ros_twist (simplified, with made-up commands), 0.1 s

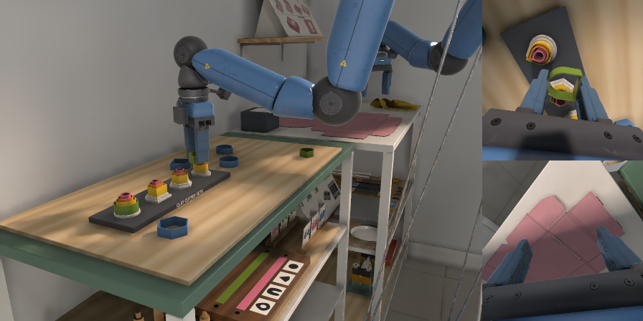R 591 -276 152, 0 0 -100, 0 100 0, 94. L 371 468 86, 0 -1 -100, -100 -8 0, 41. Base. Camera -490 789 335, 86 -43 -28, -45 -89 -2

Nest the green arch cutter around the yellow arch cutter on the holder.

right_twist: {linear: {x: 0.000, y: 0.000, z: 0.000}, angular: {x: 0.00, y: 0.00, z: 0.00}}
right_gripper: {position: 0.094}
left_twist: {linear: {x: -0.136, y: 0.254, z: -0.008}, angular: {x: -0.02, y: 0.02, z: 1.22}}
left_gripper: {position: 0.036}
cmd_vel: {linear: {x: 0.000, y: 0.000}, angular: {z: 0.00}}
